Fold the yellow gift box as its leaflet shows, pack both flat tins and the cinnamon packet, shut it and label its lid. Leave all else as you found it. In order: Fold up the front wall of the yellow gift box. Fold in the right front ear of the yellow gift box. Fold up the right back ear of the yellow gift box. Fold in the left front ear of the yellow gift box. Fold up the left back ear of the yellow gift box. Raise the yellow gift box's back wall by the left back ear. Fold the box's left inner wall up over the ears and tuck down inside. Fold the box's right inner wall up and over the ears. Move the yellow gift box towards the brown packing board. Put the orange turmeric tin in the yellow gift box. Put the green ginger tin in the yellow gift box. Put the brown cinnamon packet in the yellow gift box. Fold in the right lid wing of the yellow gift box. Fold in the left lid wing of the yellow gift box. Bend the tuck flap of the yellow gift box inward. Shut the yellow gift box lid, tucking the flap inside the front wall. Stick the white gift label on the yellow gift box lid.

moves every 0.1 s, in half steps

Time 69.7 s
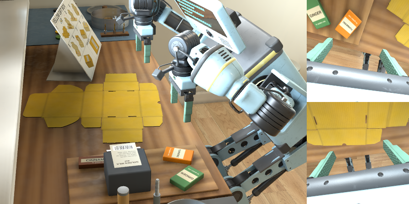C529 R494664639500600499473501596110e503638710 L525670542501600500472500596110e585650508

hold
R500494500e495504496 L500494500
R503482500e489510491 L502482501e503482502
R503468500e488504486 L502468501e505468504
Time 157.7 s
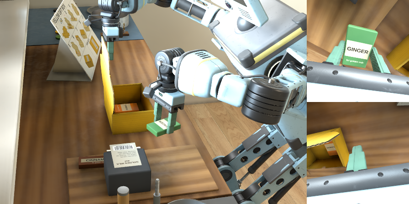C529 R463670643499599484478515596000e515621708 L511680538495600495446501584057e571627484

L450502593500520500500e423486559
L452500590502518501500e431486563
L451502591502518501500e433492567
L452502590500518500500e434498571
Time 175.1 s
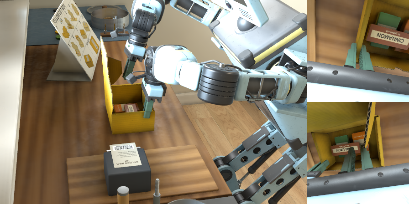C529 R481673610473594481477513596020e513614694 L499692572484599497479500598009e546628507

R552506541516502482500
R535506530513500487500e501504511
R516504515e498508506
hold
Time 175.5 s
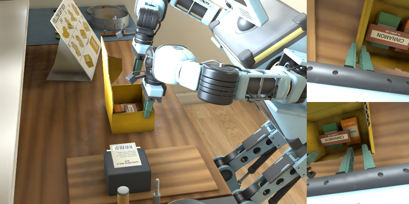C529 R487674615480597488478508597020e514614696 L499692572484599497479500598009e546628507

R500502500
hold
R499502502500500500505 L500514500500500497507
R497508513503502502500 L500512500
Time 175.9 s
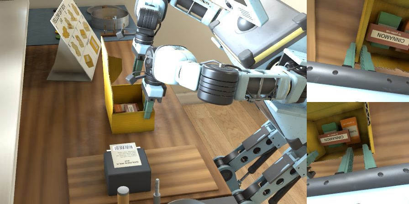C529 R488674615480597488478508597023e514614697 L499693572484599496479500598013e545628507

R496518525508502503513 L499506502500500500518
R496530538508500506500 L500486503
R498540542508500509496 L502470501500500500505
R498548529505500514500 L500442500
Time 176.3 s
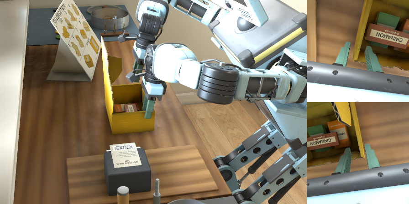C529 R487682623474597494479500598032e514615700 L499689572484599496479500598035e546627508

R497550510499500514484 L498424493501500498486
R499548502500500510500 L496430466507502498500
R500542497499500507490e494510495 L492448435512502494472
R500530497 L487462416516500492500
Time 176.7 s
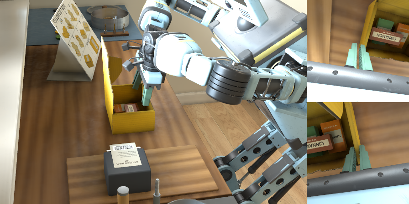C529 R486690624467594493479500598010e513618701 L498675563487599503479494598000e551624502

R500526500 L475472415516500492500e540510452
L453488433512502491500
L433496453510502490500
L422502467507500491500
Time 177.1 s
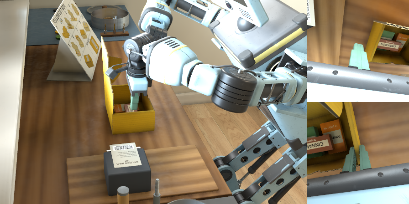C529 R486691624466594493479500598010e513619701 L487672550494599513479486597000e554627497

L417504473507500491500
L419506477506500492500
L424506481506500492500e453508563
L441506504515502494500
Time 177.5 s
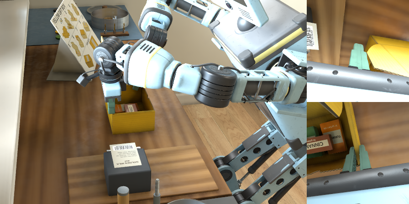C529 R486691624466594493479500598009e513619701 L471673545500598519479481596000e544630509

L461506533524500499500
L485506544526500503500
L508506545522500507500
L531504532512498514500
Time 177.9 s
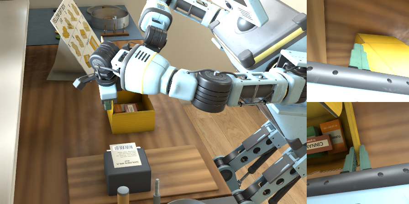C529 R486691624466594493479500598009e513619701 L469674553499594535480465592000e542634510

L546500519501496518500
L550498521496494525500e552484437
L548500535494494531500
L542500553492496529500
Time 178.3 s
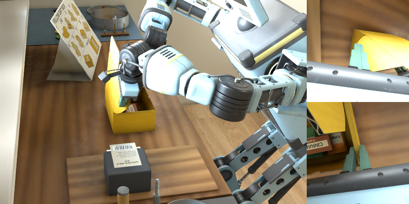C529 R486691624466594493479500598009e513619701 L481674560477592532483464592000e553632496

L529500563489496527500
L510500569486494524500
L492500572484494520500
L474500566485496519500
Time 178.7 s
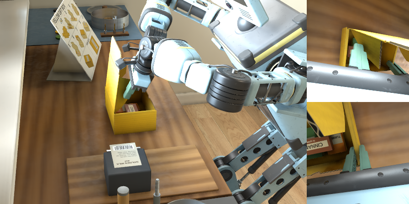C529 R486691624466594493478500598009e513619701 L482674574459589520485472595000e551628500

L460500555486496517500e462480559
L452502539488496516500e468482554
L450500525490498513500
L459502511495498506500
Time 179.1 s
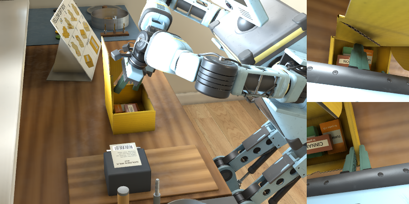C529 R486691624466594493479500598009e513619701 L473674581450586512485478596000e544625511

L470502502
L480502500499500502500
hold
L506500502500500497500
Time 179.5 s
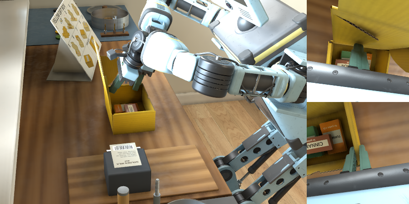C529 R486691624466594493479500598009e513619701 L470674582449586511485479597000e543625513

L522500507499500492500
L539492512494506488510
L556482516490514484507e506476505
L564462512477530487515e512460507
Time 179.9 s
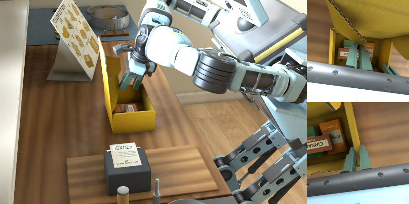C529 R486691624466594493479500598009e513619701 L478672584457590509488484598006e543622514

L561438507464552494500e515452510
L544424502457568499525e517448514
L524420499454576500500e515450520
L501420498454578500507
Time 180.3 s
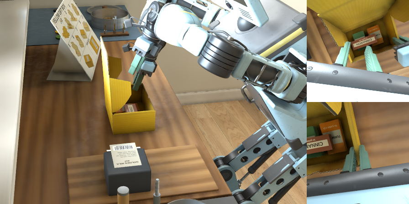C529 R486691624466594493479500598009e513619701 L488654584461592500541517589041e547612517

L478422498454578500500
L467426500454578500507
L463426499454580500500e499472543
L468434498460570499503e502472540
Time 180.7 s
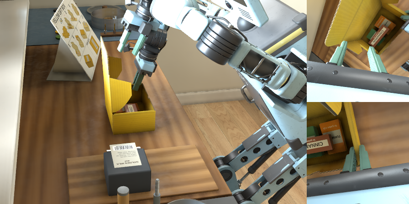C529 R486691624466594493479500598009e513619701 L481637584459591493582540542052e547606525

L476448499468554498500
L483470499481534498500
L491490498
L496500499497502500500
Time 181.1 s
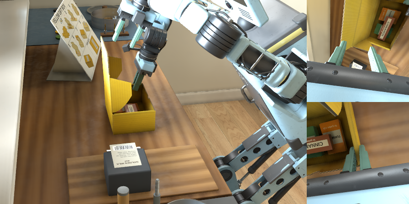C529 R486691624466594493479500598009e513619701 L479632584459591491589542519052e546603530

L497502500499500502500
hold
L498500499
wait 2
L497502500
L496502499
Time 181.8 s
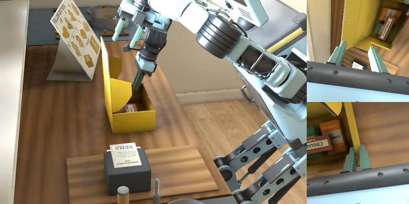C529 R486691624466594493479500598009e513619701 L479631584458590491588543519052e547603530

hold
hold
hold
L482502496
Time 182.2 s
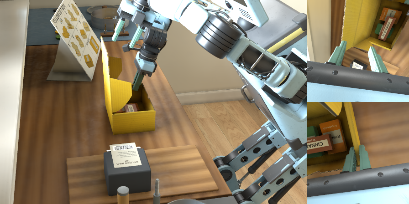C529 R486691624466594493479500598009e513619701 L479632584458590491588543519052e546603530

L466504491
L449508488
L443514486500498500485
L459530491
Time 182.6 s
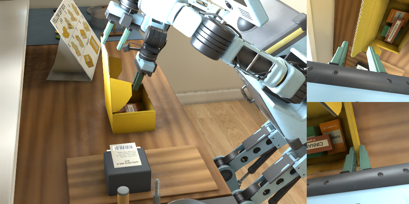C529 R486691624466594493479500598009e513619701 L468634582459591491588542520038e543606534

L482544496500500500473e493514492
L503540500
L514530501499500502486
L519524505497500510500
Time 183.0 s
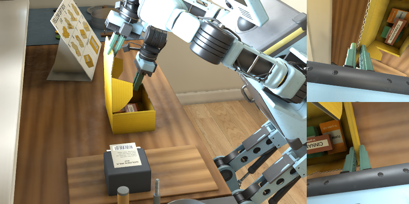C529 R486691624466594493479500598009e513619701 L469640581458590490588543520009e543608531

L521522506496500522500
L519526505492500537500e509514456
L515526504487500549500e508518458
L510526503487502556500
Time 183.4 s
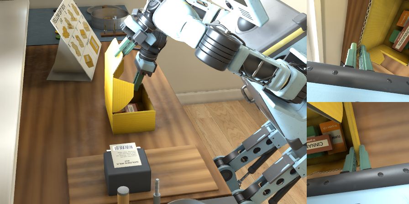C529 R486691624466594493479500598009e513619701 L474644583432572484570570516008e545609523

L508524503487502556500e497524478
L504524501487500556500e489530489
L496524499488500554500
L484522498490500545500
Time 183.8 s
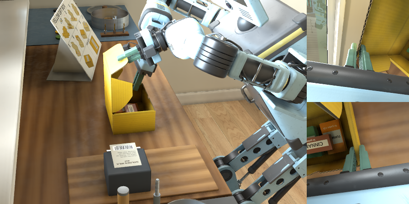C529 R486691624466594493479500598009e513619701 L475647583411541480540591509008e544614520

L475520496493500535500
L472516493494500523500
L474510495496500512500
L481506495
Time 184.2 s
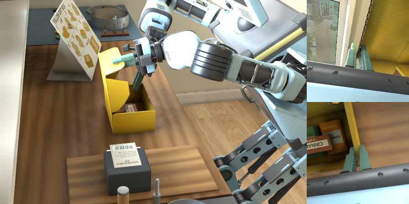C529 R486691624466594493479500598009e513619701 L470650582405522479522597505008e542618521

L491504498501500498504
L500498500501500488500
L504492501504500475511e510482497
L512486501509498459500e516472492
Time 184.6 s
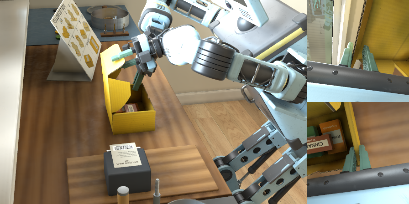C529 R486691624466594493479500598009e513619701 L471649582409535480534594507023e543616521

L519478502512498449500e516470500
L529466508511500453500
L538456510509502459507
L537452508508500461500
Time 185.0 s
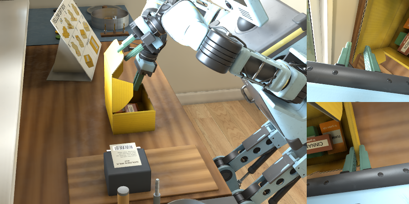C529 R486691624466594493479500598009e513619701 L478640584426565484564576514030e546610520

L528452507508500461510
L504458501508500461500
L478464496508500461511
L452480490505500474500
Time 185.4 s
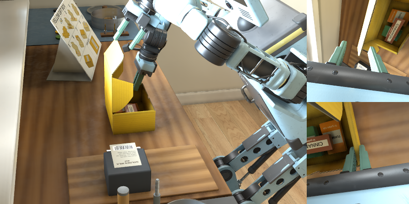C529 R486691624466594493479500598009e513619701 L478631584448585488583553518051e546606526

L434492487503500490505
L440498486
L457500489500500500500e494498521
L477502494500500500500e499496512
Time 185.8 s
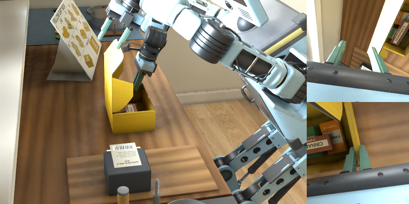C529 R486691624466594493479500598009e513619701 L467630581451586489584551518056e543608532

Le498500503
hold
L498500499
L500504500500500500503
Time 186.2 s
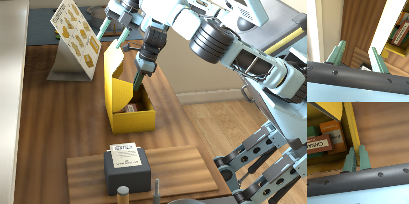C529 R486691624466594493479500598009e513619701 L467630581450586489584551518056e543608533

L508514503501500496500
L517528508501500493508
L533538510502500491500
L544544512503500487513
